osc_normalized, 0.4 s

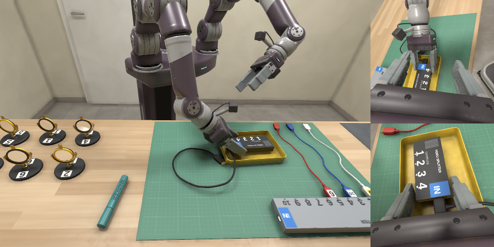R 544 -173 877, 45 62 -65, 82 -58 2, 68. L 483 -85 1033, -11 -81 -58, -75 45 -48, 80. Camera 784 -639 1305, -59 56 -58, 67 74 3

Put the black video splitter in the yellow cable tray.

[-0.063, -0.088, 0.393, 0.000, 0.000, 0.000, -0.44, 0.000, 0.000, 0.000, 0.000, 0.000, 0.000, -0.70]
